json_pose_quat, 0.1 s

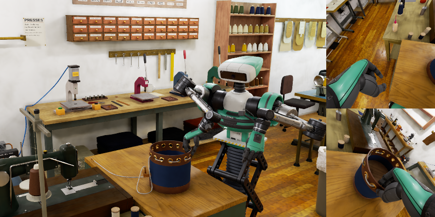R 506 -5 1043, 0 1 -100, 49 -87 0, 0, tips 16 40 124, 21 55 126, 4 55 126, -13 59 121, -27 63 109. L 492 283 1095, -16 -43 -89, -84 -41 35, 8, tips 15 -31 124, 15 -63 126, 7 -44 74, -10 -40 66, -22 -39 59. Base. Camera 1875 932 1708, -75 -61 -25, -64 77 2
{"right": {"position": [0.506, -0.005, 1.043], "rotation": [0.003, -0.968, -0.251, 0.000], "gripper": 0.000, "thumb": [0.016, 0.040, 0.124], "index": [0.021, 0.055, 0.126], "middle": [0.004, 0.055, 0.126], "ring": [-0.013, 0.059, 0.121], "little": [-0.027, 0.063, 0.109]}, "left": {"position": [0.492, 0.283, 1.095], "rotation": [0.233, 0.838, -0.492, 0.043], "gripper": 0.008, "thumb": [0.015, -0.031, 0.124], "index": [0.015, -0.063, 0.126], "middle": [0.007, -0.044, 0.074], "ring": [-0.010, -0.040, 0.066], "little": [-0.022, -0.039, 0.059]}, "base": [0.000, 0.000, 0.000]}

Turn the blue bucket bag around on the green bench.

{"right": {"position": [0.499, 0.008, 1.051], "rotation": [0.001, -0.968, -0.251, -0.002], "thumb": [0.022, 0.080, 0.099], "index": [0.019, 0.030, 0.113], "middle": [0.005, 0.040, 0.118], "ring": [-0.012, 0.053, 0.120], "little": [-0.027, 0.062, 0.109]}, "left": {"position": [0.491, 0.283, 1.095], "little": [-0.021, -0.040, 0.058]}}
